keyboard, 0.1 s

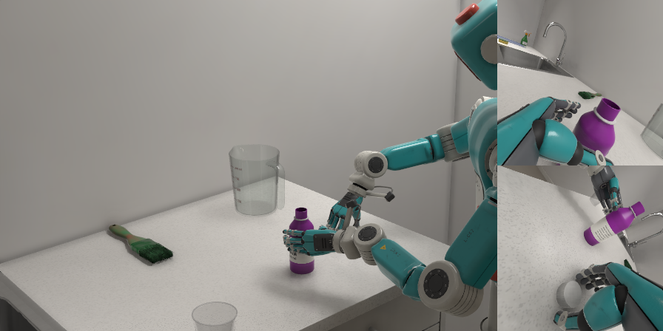R 187 752 1601, 0 100 0, -79 0 -61, 43, tips 10 5 82, 14 57 83, 3 58 83, -8 58 80, -19 60 72. L 87 675 1463, -30 20 93, 95 0 31, 63, tips 10 8 81, 14 -69 82, 3 -70 83, -8 -70 80, -19 -69 68. Camera 769, -1 34 94, 100 4 0

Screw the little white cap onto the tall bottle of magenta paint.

R> x8 thumb 0 2 0 index 0 -2 0 middle 0 -2 0 ring 0 -2 0 little 0 -3 0 L> a2 f4 w6
